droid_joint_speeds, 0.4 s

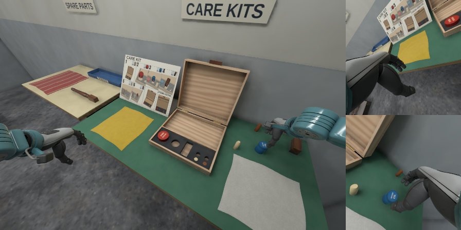R joints 78 77 -83 116 43 -70 79, 491 -415 899, 0 0 -100, 87 -50 0, 67, tips 16 6 124, 23 87 126, 6 88 125. L joints 76 92 -78 137 52 -58 57, 408 350 934, 0 0 -100, -100 0 0, 61, tips 15 -9 124, 24 -85 125, 6 -85 125. Torso joints 275. Base. Head 0 43. Camera 164 0 1336, 74 0 -68, 0 -100 0

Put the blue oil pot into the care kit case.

[-0.04, 0.00, -0.02, -0.03, -0.04, 0.06, 0.01, 0.30, 0.000, 0.000, 0.000, 0.000, 0.000, 0.000, 0.000, 0.000, 0.000, 0.00, 0.00, 0.00, 0.00, 0.00, 0.00, 0.00, 0.36, 0.000, 0.000, 0.000, 0.000, 0.000, 0.000, 0.000, 0.000, 0.000, 0.000, 0.000, 0.000, 0.000, 0.00, 0.00]
